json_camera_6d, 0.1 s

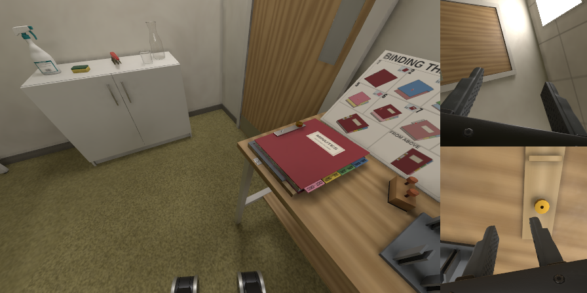R 741 234 200, -1 70 71, 75 47 -45, 39. L -401 -129 164, 39 -92 4, -21 -13 -97, 70. Base. Camera 414, 0 -71 -71
{"right": {"position": [0.741, 0.234, 0.200], "rotation": [0.657, -0.534, 0.533, 0.754, 0.475, -0.454], "gripper": 0.039}, "left": {"position": [-0.401, -0.129, 0.164], "rotation": [-0.897, -0.369, 0.244, -0.210, -0.129, -0.969], "gripper": 0.070}, "base": [0.000, 0.000, 0.000]}

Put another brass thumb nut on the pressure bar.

{"right": {"position": [0.760, 0.255, 0.185], "rotation": [0.596, -0.568, 0.568, 0.803, 0.423, -0.420], "gripper": 0.039}, "left": {"position": [-0.402, -0.130, 0.164], "rotation": [-0.897, -0.368, 0.244, -0.211, -0.129, -0.969], "gripper": 0.070}, "base": [0.000, 0.000, 0.000]}
